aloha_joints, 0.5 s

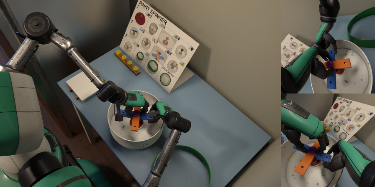R joints 38 23 -17 96 70 -91 -5, 490 -89 117, -33 33 -88, 70 71 0, 14, tips 16 26 124, 15 65 126, 7 45 63, -10 43 56, -22 42 51. L joints 120 22 -115 115 66 -55 79, 445 -47 143, 0 1 -100, -91 41 0, 38, tips 15 -20 125, 24 -73 125, 6 -73 125, -10 -40 66, -22 -40 59. Torso joints 279. Base. Camera 131 -439 1096, 35 40 -85, 77 -64 1
[2.093, 0.392, -2.009, 2.000, 1.156, -0.958, 1.384, 0.40, 0.015, -0.020, 0.125, 0.024, -0.073, 0.125, 0.006, -0.073, 0.125, -0.010, -0.040, 0.066, -0.022, -0.040, 0.059, 0.671, 0.405, -0.299, 1.671, 1.217, -1.583, -0.084, 0.14, 0.016, 0.026, 0.124, 0.015, 0.065, 0.126, 0.007, 0.045, 0.063, -0.010, 0.043, 0.056, -0.022, 0.042, 0.051, 0.279, 0.000, 0.000, 0.000]

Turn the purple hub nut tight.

[2.100, 0.250, -1.983, 1.944, 1.192, -1.243, 1.796, 0.39, 0.015, -0.021, 0.125, 0.024, -0.073, 0.125, 0.006, -0.074, 0.125, -0.010, -0.040, 0.066, -0.021, -0.039, 0.059, 0.669, 0.406, -0.299, 1.673, 1.217, -1.583, -0.083, 0.01, 0.017, 0.046, 0.118, 0.018, 0.045, 0.119, 0.007, 0.045, 0.063, -0.010, 0.043, 0.056, -0.022, 0.042, 0.050, 0.278, 0.000, 0.000, 0.000]
